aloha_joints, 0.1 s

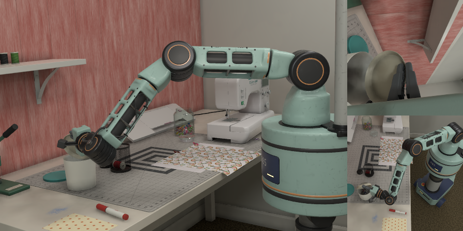R joints 14 79 29 66 -134 94 -142, 790 -198 199, 39 -92 8, 8 12 99, 4. Torso joints 163. Camera 711 1359 525, -17 -97 -18, -98 19 -5
[0.247, 1.371, 0.500, 1.156, -2.340, 1.635, -2.474, 0.04, 0.163]

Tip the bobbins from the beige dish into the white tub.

[0.210, 1.388, 0.452, 1.123, -2.336, 1.643, -2.509, 0.00, 0.162]
